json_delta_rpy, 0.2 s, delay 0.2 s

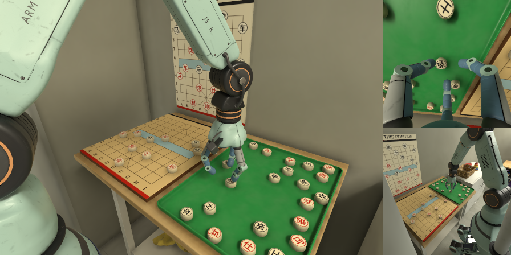R 348 -195 55, 0 1 -100, 47 88 1, 53, tips 0 -35 147, 29 17 146, -30 18 147. Base. Camera -104 -380 413, 76 49 -43, 52 -85 -4

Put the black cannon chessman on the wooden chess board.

{"arm": {"position": {"x": 0.6, "y": -1.4, "z": -0.3}, "grip": 0.38}}
